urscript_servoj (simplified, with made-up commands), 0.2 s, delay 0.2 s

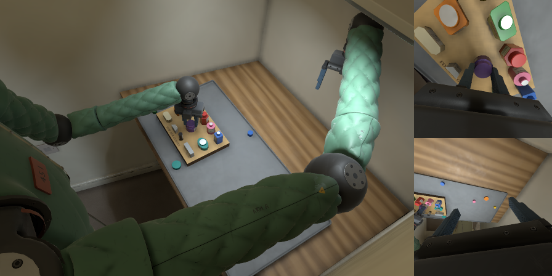R joints 73 15 -66 53 67 -110 13, 974 -126 367, -24 -13 -96, 35 -93 3, 110. L joints 10 23 -21 103 26 -102 64, 655 259 69, 1 0 -100, 64 -77 0, 37. Torso joints 939. Camera 233 -410 1085, 34 46 -82, 79 -61 -1
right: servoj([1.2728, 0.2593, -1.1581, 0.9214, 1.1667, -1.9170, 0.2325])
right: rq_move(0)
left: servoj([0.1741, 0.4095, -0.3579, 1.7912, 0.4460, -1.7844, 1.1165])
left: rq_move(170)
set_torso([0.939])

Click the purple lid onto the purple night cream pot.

left: servoj([0.1735, 0.4079, -0.3598, 1.7853, 0.4442, -1.7791, 1.1155])
left: rq_move(135)
